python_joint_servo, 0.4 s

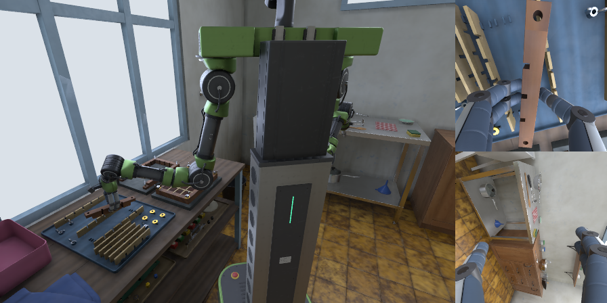R joints 48 2 131 0 -99 0, 432 -609 307, 65 -71 -28, 19 -21 96, 126, tips 0 -75 146, 12 74 147, -12 74 147. L joints 91 6 102 32 -79 126, 125 701 88, -1 10 -99, 80 59 5, 19, tips 0 17 145, 12 -19 146, -12 -19 147. Torso joints 620. Base. Camera -791 317 721, 91 -14 -40, -15 -99 -1
right.servo_j([0.838, 0.042, 2.285, 0.004, -1.735, -0.001])
right.gripper.move(0.126)
right.move_thumb(0.000, -0.075, 0.146)
right.move_index(0.012, 0.074, 0.147)
right.move_middle(-0.012, 0.074, 0.147)
left.servo_j([1.593, 0.111, 1.786, 0.555, -1.379, 2.193])
left.gripper.move(0.019)
left.move_thumb(0.000, 0.017, 0.145)
left.move_index(0.012, -0.019, 0.146)
left.move_middle(-0.012, -0.019, 0.147)
torso.move(0.620)
base.move(0.000, 0.000, 0.000)

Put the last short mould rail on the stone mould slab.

left.servo_j([1.480, 0.108, 1.935, 0.672, -1.757, 1.383])
left.gripper.move(0.005)
left.move_thumb(0.000, 0.005, 0.140)
left.move_index(0.012, -0.009, 0.143)
left.move_middle(-0.012, -0.008, 0.143)
